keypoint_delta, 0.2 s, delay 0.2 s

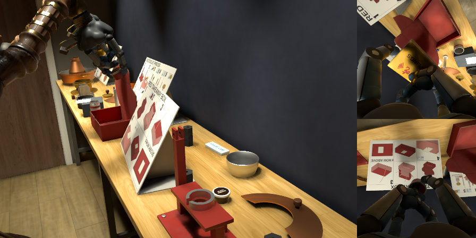R -231 223 1166, 41 90 15, 42 -33 85, 0, tips 0 17 153, 31 0 186, 0 -24 112, -31 0 186. L -336 200 1492, 46 86 22, -77 51 -38, 0, tips 0 -15 157, 72 1 181, 0 25 112, -73 1 181. Base. Camera 566, -2 34 94, 100 6 0

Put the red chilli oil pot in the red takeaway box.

R503501496499500501499500501t500504496i495500498m500498502r505500499 L503499496499501500499501500t500495495i492499500m500501502r508499500 B501499500
